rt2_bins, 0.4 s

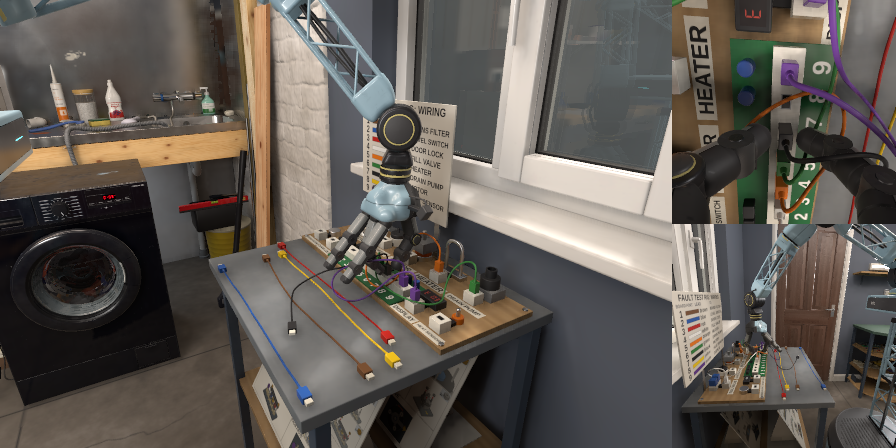R 779 -62 61, -5 1 -100, -100 -5 5, 21, tips 0 -23 176, 30 117 163, 0 21 178, -30 122 160. Base. Camera 354 -707 447, 40 84 -36, 90 -44 -2

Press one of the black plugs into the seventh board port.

0 128 128 138 128 128 128 211 128 130 128 128 130 127 128 130 128 128 129 127 128 128 128
